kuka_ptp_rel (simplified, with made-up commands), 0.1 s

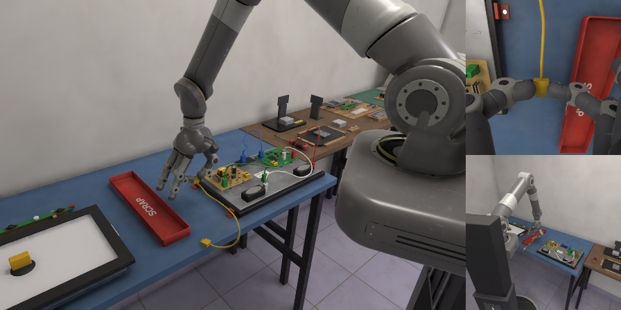R joints 22 50 7 101 -16 35 -83, 589 -142 921, 0 3 -100, 44 90 3, 12, tips 0 -21 158, 30 95 176, 0 14 160, -30 100 174. Torso joints 917. Base. Camera 145 576 1447, 36 -81 -46, -91 -42 3

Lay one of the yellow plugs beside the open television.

PTP_REL {A1 0.27, A2 3.59, A3 0.14, A4 -4.33, A5 -0.30, A6 0.81, A7 -0.77}
GRIP(0.0)
